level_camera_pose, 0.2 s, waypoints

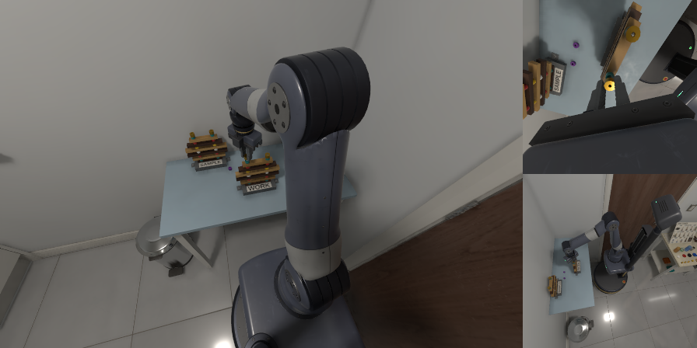R -54 514 479, 0 100 0, 80 0 -60, 18. Base. Head -14 53. Camera 719, 0 79 61, 100 0 0
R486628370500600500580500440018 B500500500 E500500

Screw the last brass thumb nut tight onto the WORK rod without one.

R486630370500600500580500439000
